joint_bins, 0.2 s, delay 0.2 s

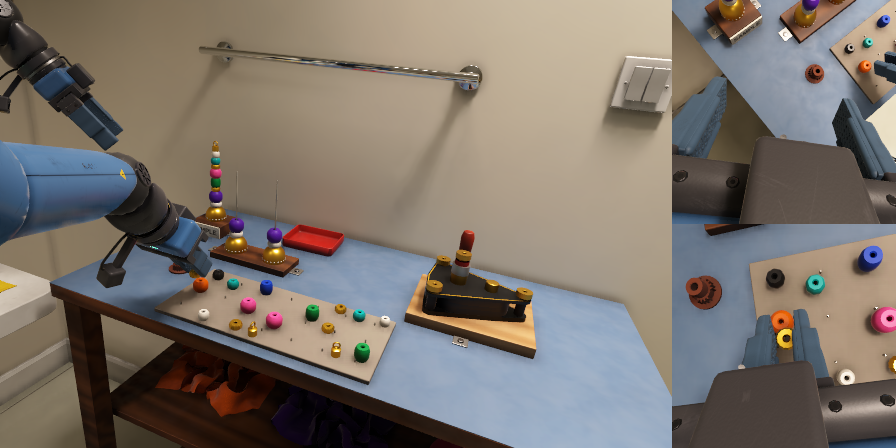R joints -26 -19 95 -23 -40 36, 418 -111 67, 64 4 -76, 5 -100 0, 18. L joints 1 -11 119 28 -80 -43, 464 120 239, 45 -45 -77, -70 -71 0, 94. Torso joints 823. Camera -67 -547 399, 86 35 -36, 41 -91 10

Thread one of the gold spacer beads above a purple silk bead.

142 141 137 144 110 103 0 128 128 128 128 128 128 255 128
